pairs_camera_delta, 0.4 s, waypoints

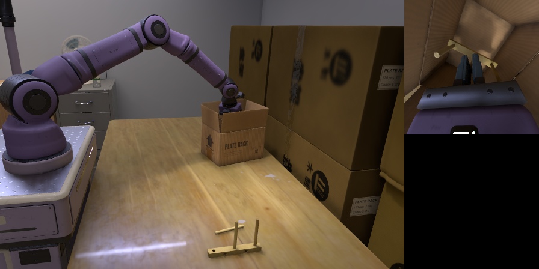R 142 -60 1439, 14 78 61, 88 18 -43, 8. Camera 605, 2 -94 -34

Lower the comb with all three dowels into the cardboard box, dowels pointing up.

position x=-1 y=+56 z=+19 rotation rx=+0.1 ry=+0.1 rz=+0.0 grip=-8
